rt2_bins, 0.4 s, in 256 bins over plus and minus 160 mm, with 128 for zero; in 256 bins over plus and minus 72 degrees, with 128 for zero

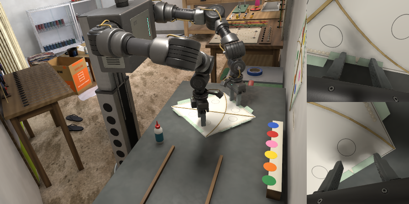R 440 -155 39, 0 0 -100, 40 -92 0, 64. L 570 73 14, 0 0 -100, -62 78 0, 49. Base. Camera 651 -1077 713, -38 78 -50, 92 36 -14

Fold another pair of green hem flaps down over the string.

0 194 121 128 128 128 60 129 128 128 128 128 128 128 142 128 128 128
